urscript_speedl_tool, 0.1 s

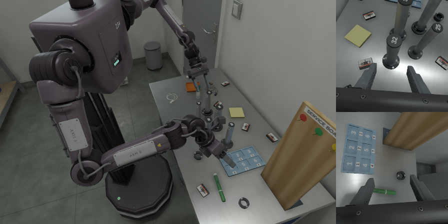R 173 668 383, 61 77 -20, 32 -47 -82, 70. L 148 697 859, 27 79 -56, -90 0 -44, 59. Base. Camera 843, -5 71 70, 100 7 0

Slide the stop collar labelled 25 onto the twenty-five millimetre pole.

speedl(in_tool([0.024, 0.011, 0.071, -0.23, 0.43, -1.50]), a=5) # right
rq_move(93) # right
speedl(in_tool([0.036, -0.003, -0.137, 0.00, 0.00, 0.00]), a=5) # left
rq_move(118) # left
set_base([0.000, 0.000, 0.00])
